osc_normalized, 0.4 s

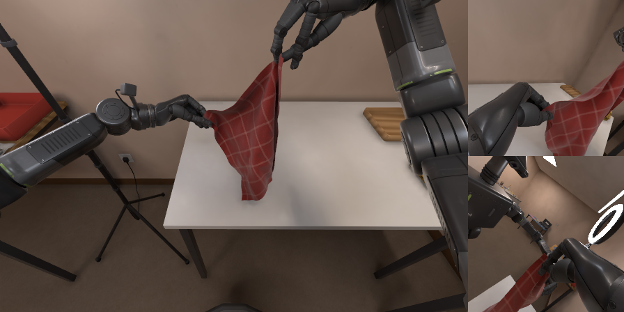R 488 -102 1207, -18 46 -87, -40 77 50, 0, tips 9 59 117, 20 37 120, 4 67 125, -13 52 122, -27 54 109. L 559 71 1023, -17 -88 -45, -94 28 -21, 0, tips 15 -41 126, 21 -52 126, 4 -48 126, -12 -47 122, -27 -49 109. Base. Head 0 42. Camera 112 1 1349, 69 0 -72, 0 -100 0

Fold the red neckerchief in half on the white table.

[0.024, -0.058, -0.049, 0.029, 0.025, -0.027, 1.00, 0.000, 0.000, 0.000, 0.000, 0.000, 0.000, 0.000, 0.000, 0.000, 0.000, 0.000, 0.000, 0.000, 0.000, 0.000, -0.022, 0.153, 0.166, 0.125, -0.032, 0.107, 1.00, 0.000, 0.000, 0.000, 0.000, 0.000, 0.000, 0.000, 0.000, 0.000, 0.000, 0.000, 0.000, 0.000, 0.000, 0.000, 0.000, 0.000, 0.000, 0.000, 0.000]
